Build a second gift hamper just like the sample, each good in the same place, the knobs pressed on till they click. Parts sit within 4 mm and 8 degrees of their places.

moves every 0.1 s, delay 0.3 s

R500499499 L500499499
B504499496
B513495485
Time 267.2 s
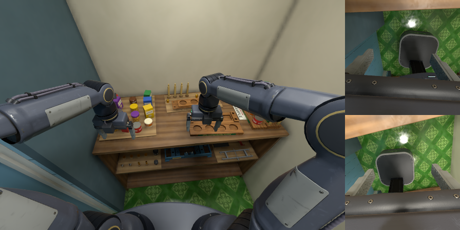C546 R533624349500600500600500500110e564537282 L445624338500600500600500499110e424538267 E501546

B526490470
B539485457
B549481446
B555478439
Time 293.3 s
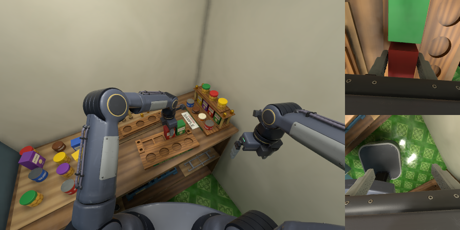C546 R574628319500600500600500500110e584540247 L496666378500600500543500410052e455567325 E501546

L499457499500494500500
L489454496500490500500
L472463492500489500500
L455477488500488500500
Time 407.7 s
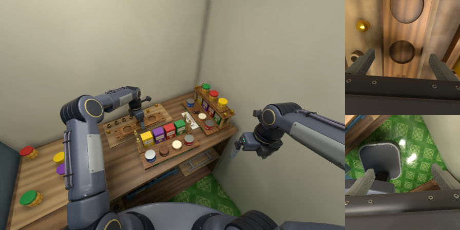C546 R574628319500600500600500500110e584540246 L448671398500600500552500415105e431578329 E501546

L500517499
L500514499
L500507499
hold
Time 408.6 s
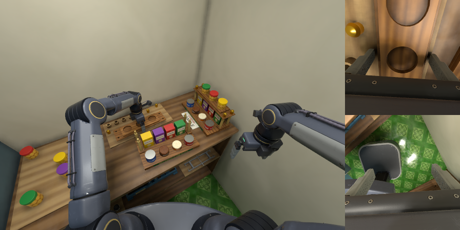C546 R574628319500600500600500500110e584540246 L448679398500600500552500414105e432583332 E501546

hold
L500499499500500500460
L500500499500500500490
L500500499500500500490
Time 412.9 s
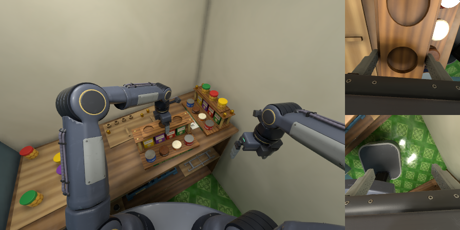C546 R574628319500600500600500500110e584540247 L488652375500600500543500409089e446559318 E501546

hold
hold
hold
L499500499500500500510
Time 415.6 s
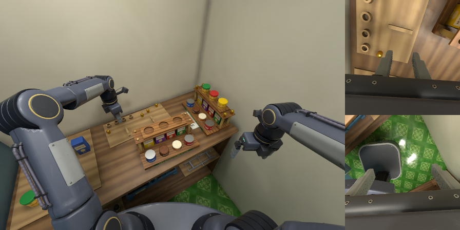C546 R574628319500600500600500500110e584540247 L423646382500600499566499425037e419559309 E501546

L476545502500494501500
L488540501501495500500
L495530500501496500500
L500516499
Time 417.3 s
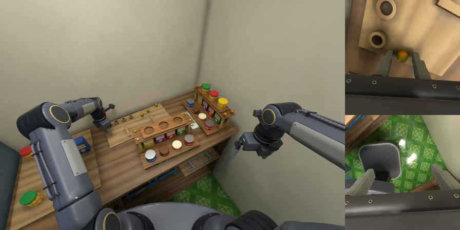C546 R574628319500600500600500500110e584540247 L400679385500600500576500435037e410578319 E501546

hold
hold
hold
hold
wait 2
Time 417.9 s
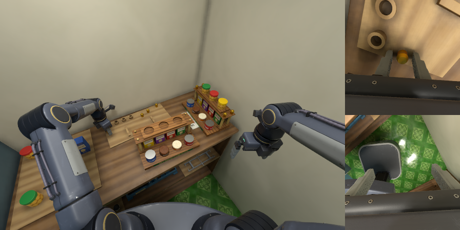C546 R574628319500600500600500500110e584540247 L400679385500600500576500435037e410578319 E501546

hold
L500489499
L502479498
L513469494
L526465490
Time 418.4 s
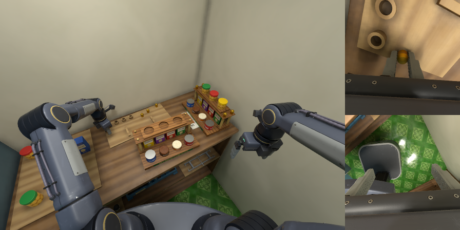C546 R574628319500600500600500500110e584540247 L400679385500600500576500435020e410578319 E501546

L537463485
L543467482
L545469481
L546469481
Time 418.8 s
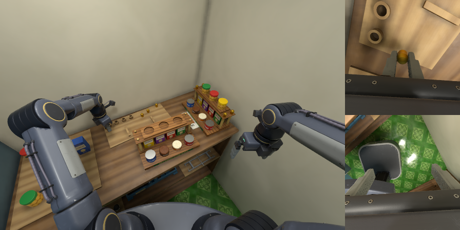C546 R574628319500600500600500500110e584540246 L405668383500600500576500435020e412570315 E501546

L546468480
L545469481
L545469481
L545470481
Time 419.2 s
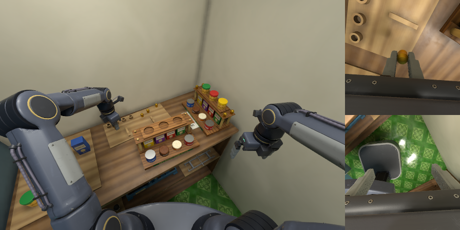C546 R574628319500600500600500500110e584540247 L423655376500600500576500435020e419557307 E501546

L541480483
L534493486
L519508492
L507515496
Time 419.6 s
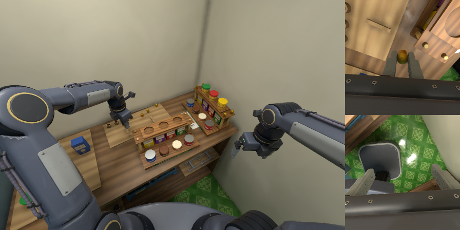C546 R574628319500600500600500500110e584540247 L442642368500600500576500435020e425549299 E501546

L500512498
hold
L500500499
hold
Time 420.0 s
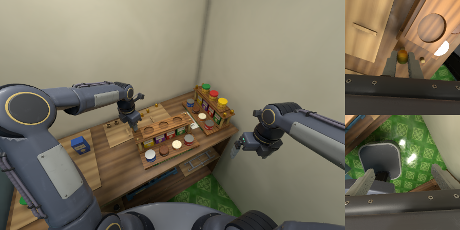C546 R574628319500600500600500500110e584540247 L451644364500600500576500435020e428548299 E501546

hold
L500501499
L500502499
L499504499
L499505500
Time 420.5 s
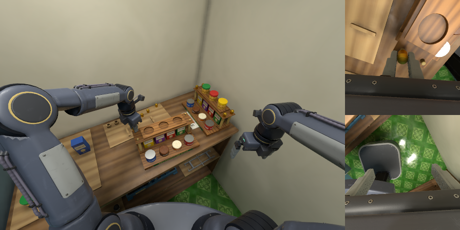C546 R574628319500600500600500500110e584540247 L451645364500600500576500435020e428548300 E501546

L500505499
L500505499
L500505499
L499505499
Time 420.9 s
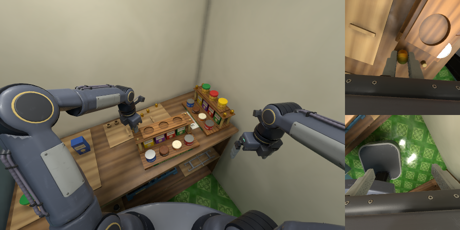C546 R574628319500600500600500500110e584540247 L451647365500600500576500435020e428549301 E501546

L500503499
L500501499
hold
hold
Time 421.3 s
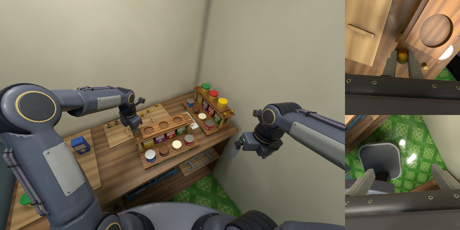C546 R574628319500600500600500500110e584540247 L451649365500600500576500435020e428549302 E501546

L499503499
L499506499
L500508499
L500509498
L499509498
L499508498
L499504498
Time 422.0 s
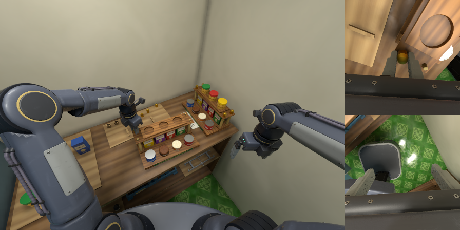C546 R574628319500600500600500500110e584540247 L451649365500600501576500435020e428549303 E501546

L499500498
L499499498
hold
hold
hold
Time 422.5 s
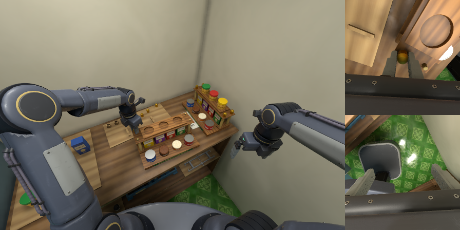C546 R574628319500600500600500500110e584540247 L451649365500600500576500435020e428549302 E501546

L500499499500500500511
hold
hold
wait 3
L500498499
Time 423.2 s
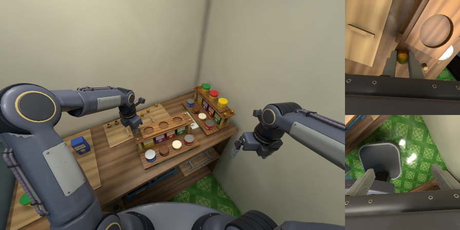C546 R574628319500600500600500500110e584540247 L451649364500600500576500435028e428549302 E501546

L499491499
L499481500501499500507
L500471506502497499500
L500469514503494498500
L498489529504493497500
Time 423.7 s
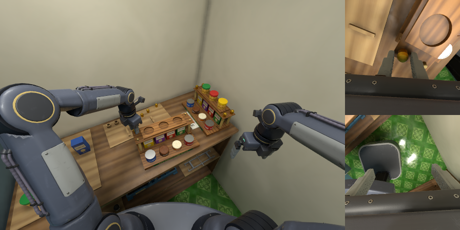C546 R574628319500600500600500500110e584540247 L451647364500600500576500435031e428549301 E501546

L497514542505493497500
L497530548505493497500
L496532549506492497500
L496530548506492497500
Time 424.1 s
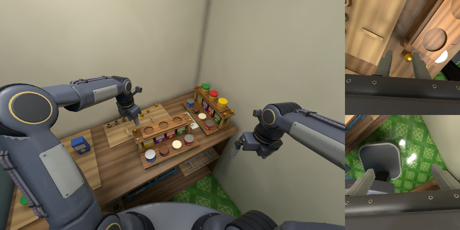C546 R574628319500600500600500500110e584540247 L451639374503600505581500442038e428548300 E501546

L496530547506492497500
L497531548506492497500
L497530547506492497500
L496530547506493497500
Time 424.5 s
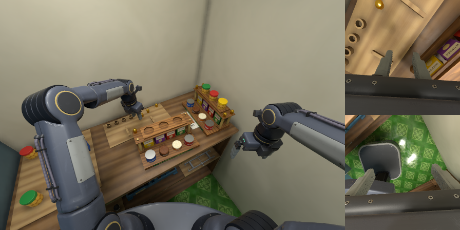C546 R574628319500600500600500500110e584540247 L449652394506599513587501451038e430559315 E501546

L496527543505493498500
L497521534504495498500
L498514523503496499500
L499506511
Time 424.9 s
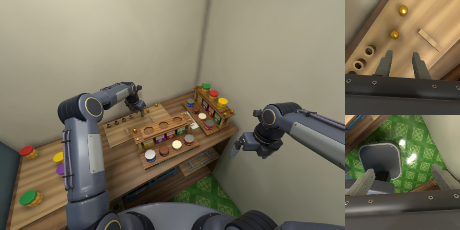C546 R574628319500600500600500500110e584540246 L448665413509598520592500461038e433575328 E501546

hold
L500499499501500500500
hold
hold
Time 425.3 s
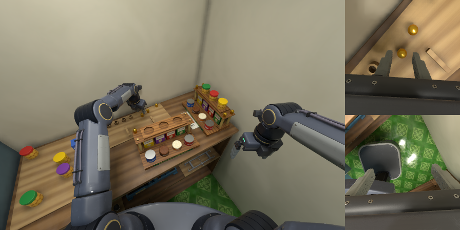C546 R574628319500600500600500500110e584540246 L447670422509597523594500465038e435587334 E501546

L500502500
L499506500
L499512499
L499517499
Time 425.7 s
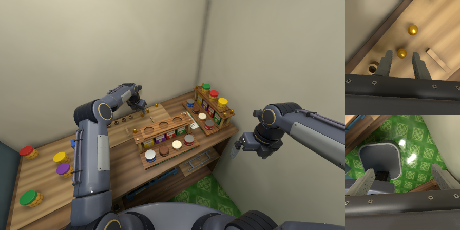C546 R574628319500600500600500500110e584540246 L447670422509597524594500465038e435586334 E501546

L500517499
L500513499
L500507499
hold
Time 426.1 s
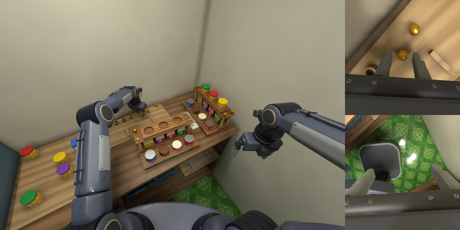C546 R574628319500600500600500500110e584540246 L447676422509597524594500465038e435589335 E501546

hold
L500499499500500500462
hold
hold
hold
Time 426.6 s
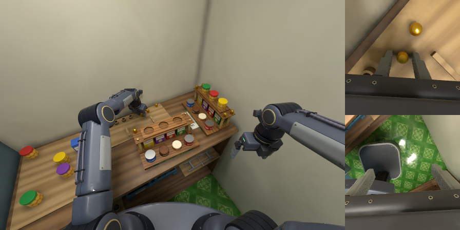C546 R574628319500600500600500500110e584540246 L447679422509597524594500465038e435591336 E501546

hold
hold
hold
hold
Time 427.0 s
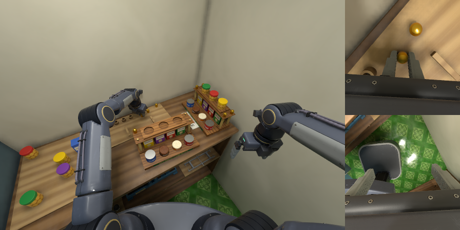C546 R574628319500600500600500500110e584540246 L447679422509597524594500465020e435591336 E501546

L499490498
L501481498501501500500
L512472495501502500500
L525469491500502500500
L537470487499502500500e511478492
L544474484499503500500e514479492
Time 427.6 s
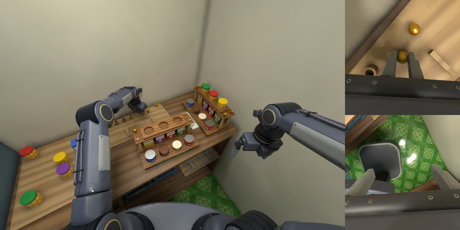C546 R574628319500600500600500500110e584540246 L448674421509597525593500464020e435589335 E501546

L548476483500503500500
L548477483500503500500
L548476482500503500500
L548476482500503500500
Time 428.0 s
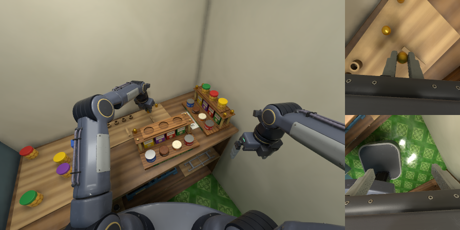C546 R574628319500600500600500500110e584540246 L464662416510597524592500461020e439579331 E501546

L546477483500503499500
L546477484500503499500
L547477483499503500500
L548477483500503500500
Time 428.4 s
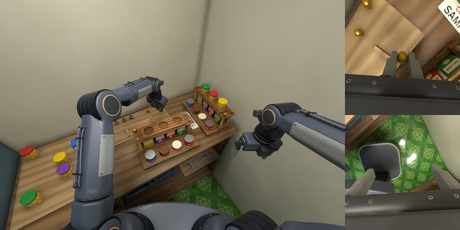C546 R574628319500600500600500500110e584540247 L484653410510597524590501457020e448571327 E501546

L548477483500503500500
L545478484500503500500
L541488485500503500500
L532501488500503500500
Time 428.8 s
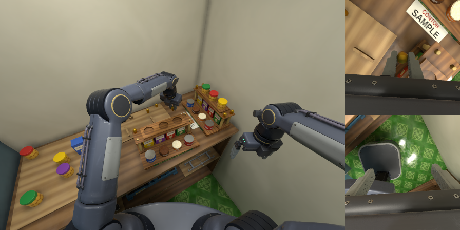C546 R574628319500600500600500500110e584540247 L504644403512597523589500453020e458566324 E501546

L518512492
L506516497500501499500
L499512499
hold
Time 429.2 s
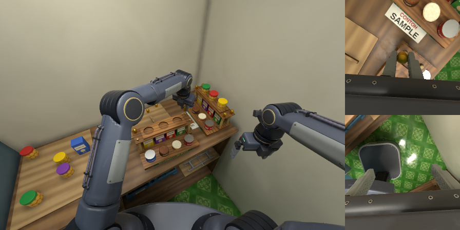C546 R574628319500600500600500500110e584540247 L519641398512597522586501450020e467566322 E501546

hold
hold
hold
hold
L498499499
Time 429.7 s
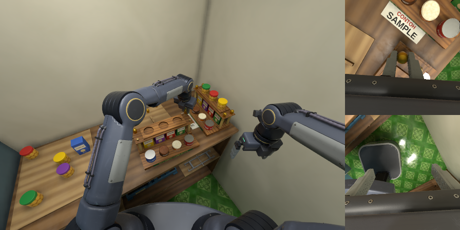C546 R574628319500600500600500500110e584540247 L520645398513597522586500449020e468567323 E501546

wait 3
L499500499
L499501499
L499503499
L499504499
L499505499
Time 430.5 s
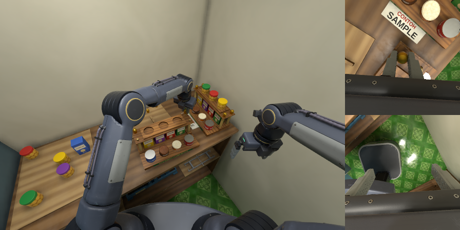C546 R574628319500600500600500500110e584540247 L520645398513597522586500449020e468567323 E501546

L499505499
L499505499
L499505499
L499504499
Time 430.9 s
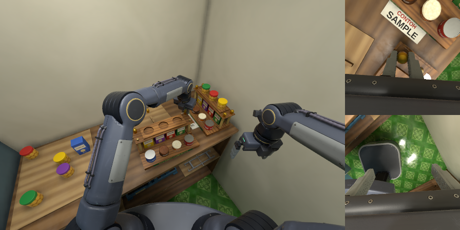C546 R574628319500600500600500500110e584540247 L520647398513597522586500449020e468568324 E501546

hold
hold
L499504499
L499506499
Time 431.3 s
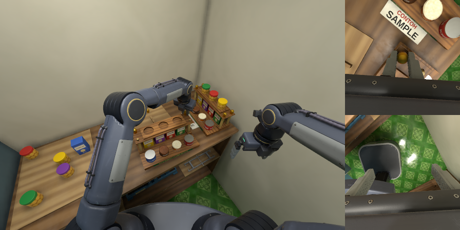C546 R574628319500600500600500500110e584540247 L520649398513597522586500449020e468569324 E501546

L499508498
L498510498
hold
L498508498
L499504498
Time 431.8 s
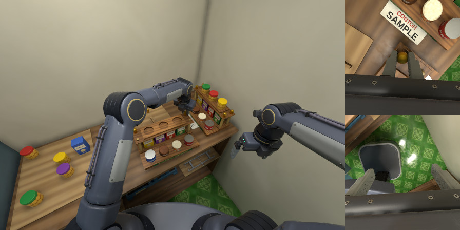C546 R574628319500600500600500500110e584540247 L520649398514596523586500449020e468569324 E501546

L499500498
hold
L499500498
hold
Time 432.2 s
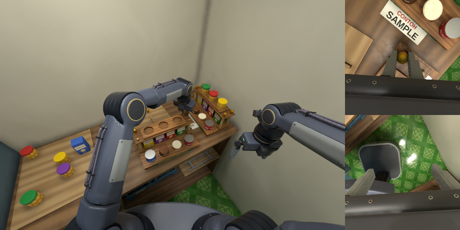C546 R574628319500600500600500500110e584540247 L520649398513596523586500449020e468569324 E501546

hold
L499500499500500500511
hold
hold
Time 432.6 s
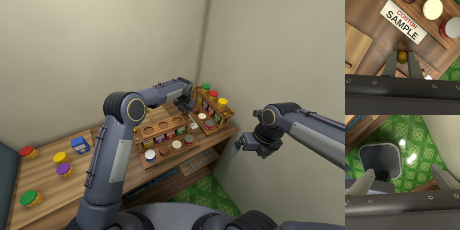C546 R574628319500600500600500500110e584540247 L520649398513597522586500449020e468569324 E501546

hold
L499497499
L499489499
L498479499500499500507
L493469503501497500500
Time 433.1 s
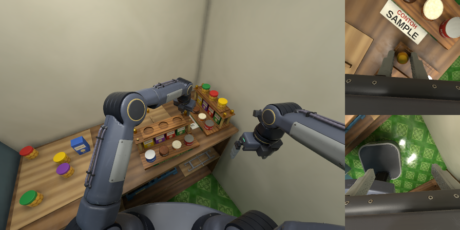C546 R574628319500600500600500500110e584540247 L520649398513597522586500449031e468569324 E501546

L485468507502495499500
L471486515502494499500
L459511521502494499500
L453525525502494499500
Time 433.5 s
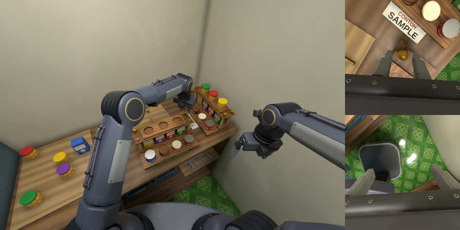C546 R574628319500600500600500500110e584540247 L519642398513597523587500451038e467566322 E501546

L452526525503493499500
L453525524503493499500
L454525524503493500500
L454525524502494500500
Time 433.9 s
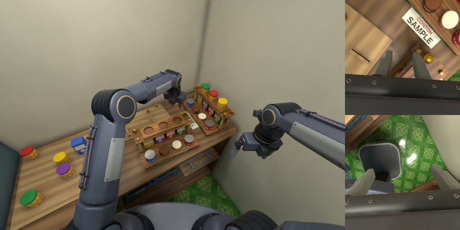C546 R574628319500600500600500500110e584540247 L504643406512596527591500459038e460567324 E501546

L454525524502494499500
L453526525503493499500
L454525524503493499500
L455524523502494499500
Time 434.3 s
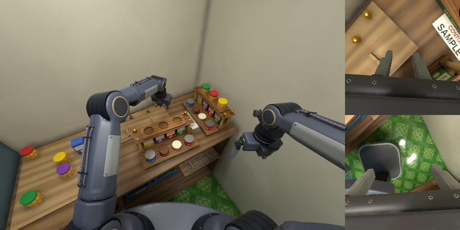C546 R574628319500600500600500500110e584540246 L485653417510595531595501468038e453573329 E501546

L459522521502494499500
L468517516502495500500
L479511511502497500500
L489504505
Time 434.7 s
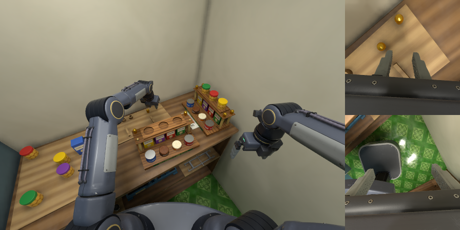C546 R574628319500600500600500500110e584540246 L466664427508594534597500477038e445584334 E501546

hold
hold
hold
hold
